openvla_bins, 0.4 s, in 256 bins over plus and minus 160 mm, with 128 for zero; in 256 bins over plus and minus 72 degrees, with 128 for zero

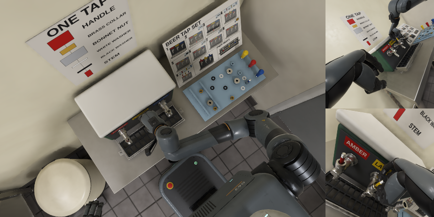R -62 67 1135, -4 16 99, -57 -81 11, 0, tips 16 34 107, 24 53 109, 6 45 64, -14 42 57. L -260 414 1070, 6 -36 93, -6 93 36, 22, tips 17 -27 123, 25 -66 124, 6 -66 125, -14 -66 121. Base. Camera 2107, 0 -19 -98

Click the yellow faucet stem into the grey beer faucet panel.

128 129 134 128 128 128 0 129 130 126 128 126 126 128 128 128 128 128 127 128 128 128 128 128 128 59 128 128 128 128 128 128 128 128 128 128 128 128 128 128 128
